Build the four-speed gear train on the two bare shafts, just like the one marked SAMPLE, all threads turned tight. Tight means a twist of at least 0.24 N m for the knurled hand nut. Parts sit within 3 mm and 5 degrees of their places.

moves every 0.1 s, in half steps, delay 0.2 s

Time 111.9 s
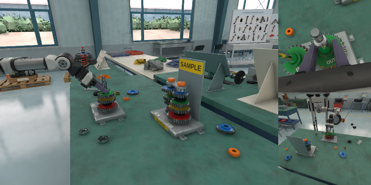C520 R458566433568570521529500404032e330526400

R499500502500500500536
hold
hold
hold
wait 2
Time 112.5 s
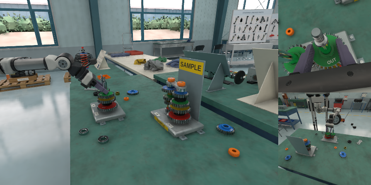C520 R458566434568570521529500404053e330526400

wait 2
R487496501
R464492506
R439484520
R423480540500504500500
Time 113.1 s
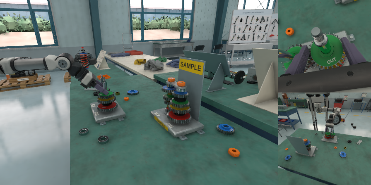C520 R457566434568571521529500404068e329526399

R427478565
R441484585500506500500
R456494597
R462508603500498500500
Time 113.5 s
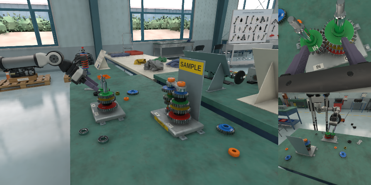C520 R443562441568571520528500404068e321524391

R464520604502494501500
R466532603502490501500
R469540601500488500500
R473544601500488500500
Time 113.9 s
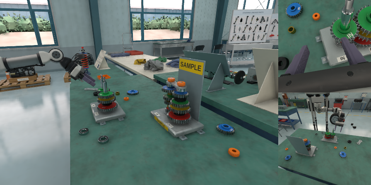C520 R435563459568571519527500404068e323527393

R476546600502490501500
R478548599502492501500
R480550599500494500500
R483552598500494500500
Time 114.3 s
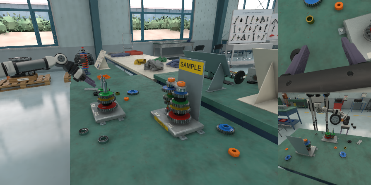C520 R429572482566571524534500406068e330532399

R486552582502494501500
R490548560502494501500
R495534537
hold
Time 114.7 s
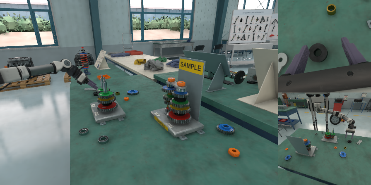C520 R425583501566571526537500407068e341538406

R500504504
hold
R500500500
R499508502
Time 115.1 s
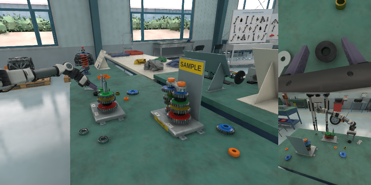C520 R424587505565571527539500408068e345540408

R500526504
R502538505
R500542504
R499532502
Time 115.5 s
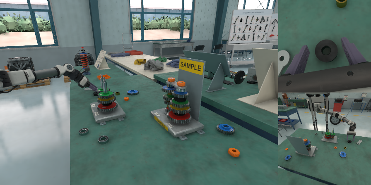C520 R424590506565571528539500408068e346541408

hold
hold
R500500500
hold
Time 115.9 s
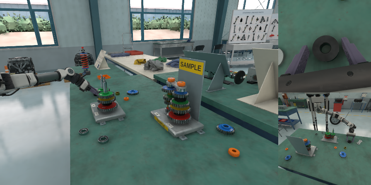C520 R424595506565571528539500408068e348544408

R500500500500500500460
R500500500500500500460
R500500500500500500460
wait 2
R500500500500500500460
R500500500500500500490
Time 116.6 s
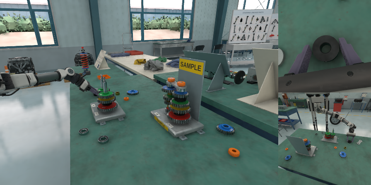C520 R424595506565571528539500408052e348544408

R500500500500500500490
R501486496500500500490
R505460491
R511430481
R518408462
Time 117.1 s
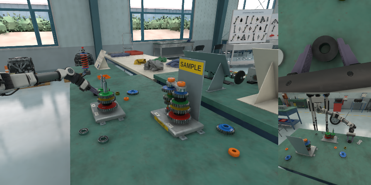C520 R425594506565571527539500408051e347544408

R529404445
R535408434
R539416429
R538418427
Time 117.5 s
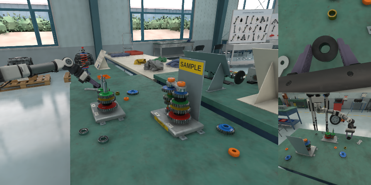C520 R429576498565571528539501408051e340535406

R538418427
R539418425
R539418425
R537418424
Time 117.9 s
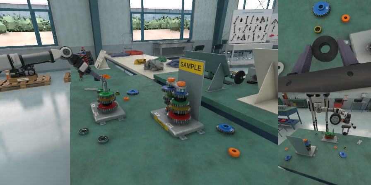C520 R437560483565571528540501408051e334525403

R536424420
R538434414
R539450406499502502500
R540466399
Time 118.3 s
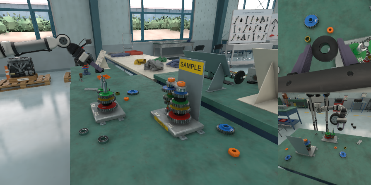C520 R445544467565570528540500408051e331513401

R539486395
R538504392
R531516405
R523522427
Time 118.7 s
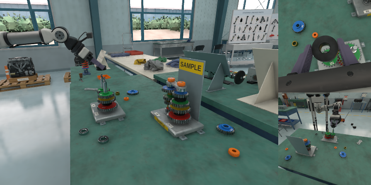C520 R453538446565571528539501408051e329503399

R513518458
R507508481
R501500496
hold
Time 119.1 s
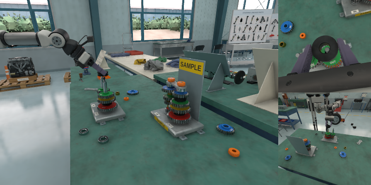C520 R457542434565571528539501408051e330500398

hold
R501520503
R503540503
R504548501
R502542501
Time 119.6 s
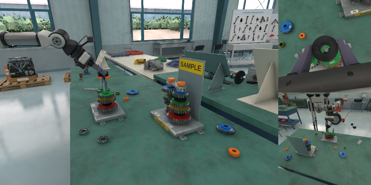C520 R457543433565571528539501408051e330501399

R498548499
R498558499
R500562500
R500552500
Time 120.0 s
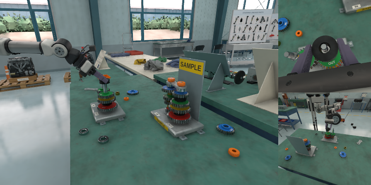C520 R458553434565571528539501408051e330506400

R498530499
R498512499
hold
R500500500498500499500
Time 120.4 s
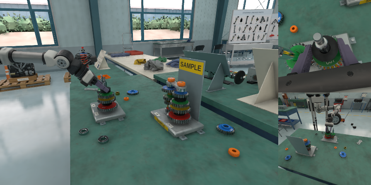C520 R458564434565571528539501408051e330513401

hold
hold
R500500500500500500512
hold
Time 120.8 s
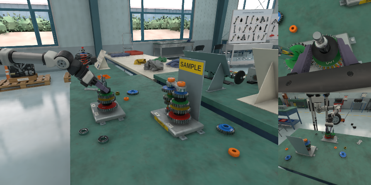C520 R458564434565571527539500408051e330513401

hold
hold
R502496501
R513478505
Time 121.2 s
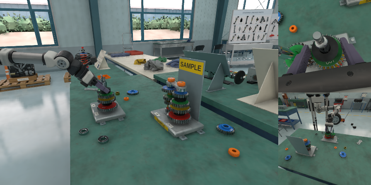C520 R458564434565571527539500408063e330513401

R528456510
R543436527500502500500
R549428546500504500500
R544440570500508500500
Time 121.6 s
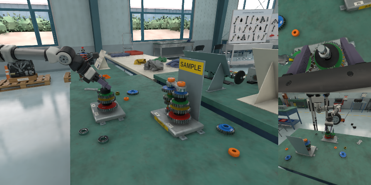C520 R462558435565571527538500408063e333511403

R531462588500510500500
R517484602500512500500
R504500608501512498500
R490512612503510499500
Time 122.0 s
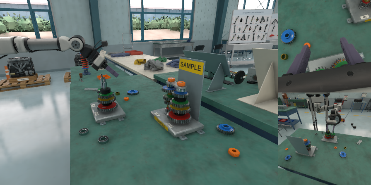C520 R470547450567571523533500406063e342506409

R480520610
R477530607
R479544603501494498500
R479556601500490500500
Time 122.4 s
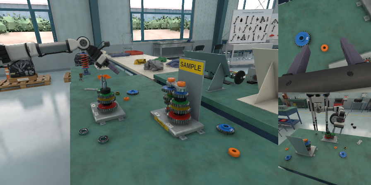C520 R467550473568571519527500404063e349514414

R482562600500488500500
R487570591502488501500
R489580581502488501500
R492592563502490501500
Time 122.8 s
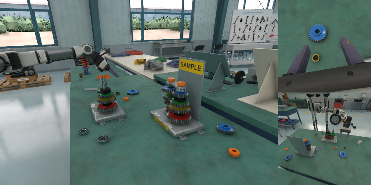C520 R464560491567571522532499405063e357522417

R493600547500492500500
R497590526
R500568513502496501500
R500536504
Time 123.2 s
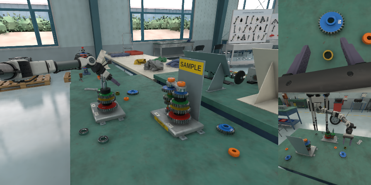C520 R462580505565571526538499407063e365532419

hold
R500500500
hold
R498502499
R498514495
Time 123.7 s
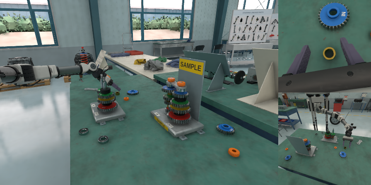C520 R462587506565571528539500408063e368537418

R495528490
R495536492
R497534497
R498520499
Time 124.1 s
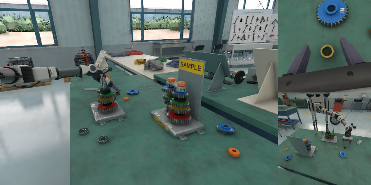C520 R461591504565571528539500408063e367538418

R500508500
hold
hold
R500500500500500500460
R500500500500500500460
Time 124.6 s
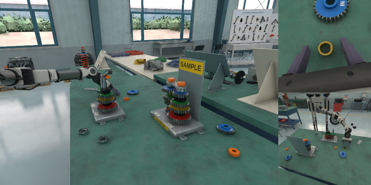C520 R461594504565571528539500408063e367541417

R500500500500500500460
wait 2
R500500500500500500460
R500500500500500500461
hold
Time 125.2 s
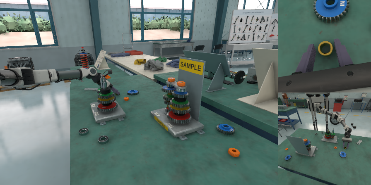C520 R461594504565571528539500408032e367541417

R499494497
R498474493
R496446483
R492422465
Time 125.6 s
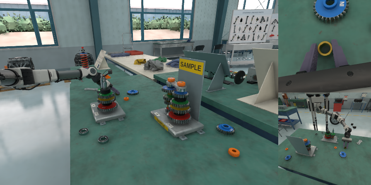C520 R461594504565571528539500408029e367540417

R488410446
R484408434
R483410430498498499500
R484412428
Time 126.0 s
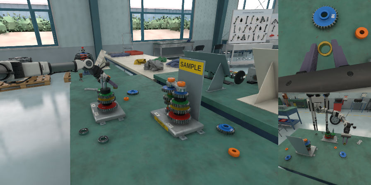C520 R459578496565571529540501408029e358532416

R485414426
R484414423500498500500
R484416422
R484420417
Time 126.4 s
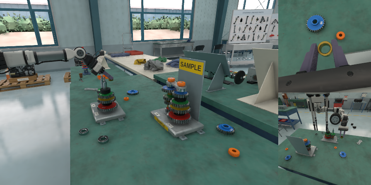C520 R455560482565571529541500409029e345520411

R485428413
R486442405497504501500
R487460403497506501500
R491484420
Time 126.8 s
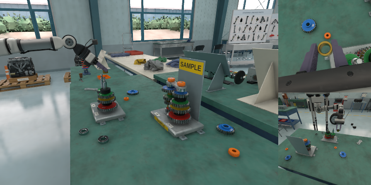C520 R452546467564570531542501409029e335508405

R495500445500504500500
R498506471
hold
hold
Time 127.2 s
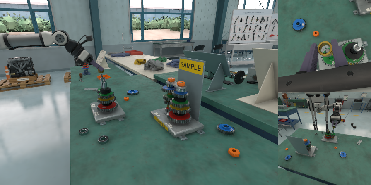C520 R450541450565571528539501408029e329504398

hold
R503520503
R504540506
R504548506
R501544503
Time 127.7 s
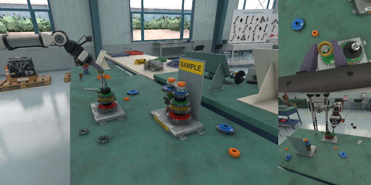C520 R450543450565571528539500408029e328504398

R500550500
R498562499
R499564502
R501560503
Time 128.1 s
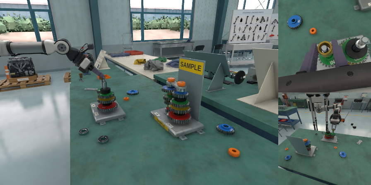C520 R451552450565571528539500408029e329509399

R501534503500500500500
R501514503
hold
hold
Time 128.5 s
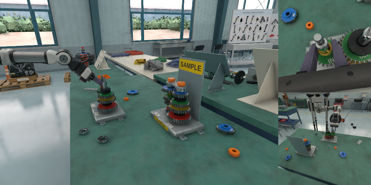C520 R451563450565571528539500408028e329515399

R501502503500500500524
hold
hold
hold
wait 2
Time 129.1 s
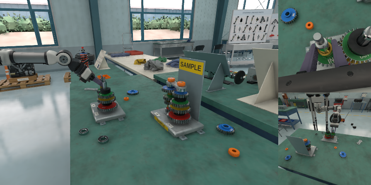C520 R451563450565571528539500408033e328515399

R502496501
R518480509
R539462517500498500500
R565446514500496500500
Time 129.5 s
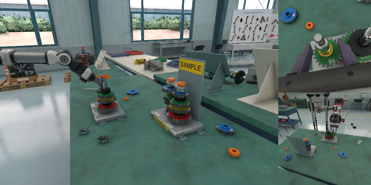C520 R451563451565571528539500408052e329515400

R582440503500494500500
R594444482500490500500
R593454462499488502500
R588470441500486500500
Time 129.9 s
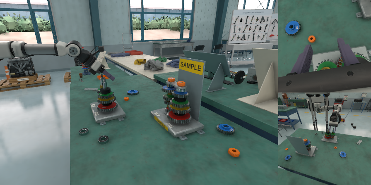C520 R465552452564571530542500409052e339509407

R582482428500482500500
R576494417500482500500
R571500411500482500500
R568504410500482500500
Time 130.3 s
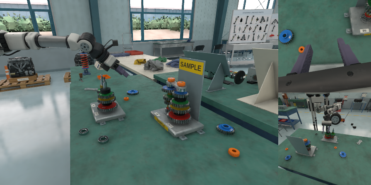C520 R483546440560571537552500414052e355501415

R570506411500480500500
R571506411500480500500
R574504415500482500500
R576502417499482502500e638486496
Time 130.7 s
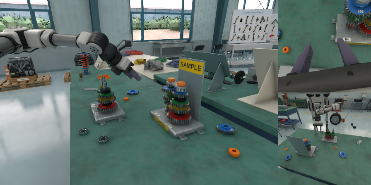C520 R496547424556571543561500421052e375499420

R579502420499480502500e640484486
R582502422500480500500
R584502424500482500500
R587502428500482500500
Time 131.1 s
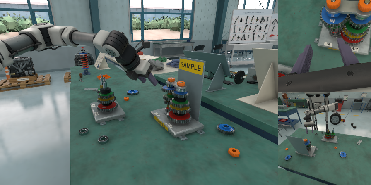C520 R514547405549571551572500431052e403496420

R590500431500482500500
R594504437500486500500
R597508445500490500500
R604516455
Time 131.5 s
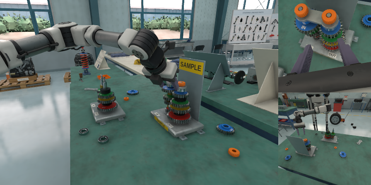C520 R530547392543570557580500440052e431497411

R611522466500500500500
R613530484500508500500
R612538497498516499500
R610546515499524497500
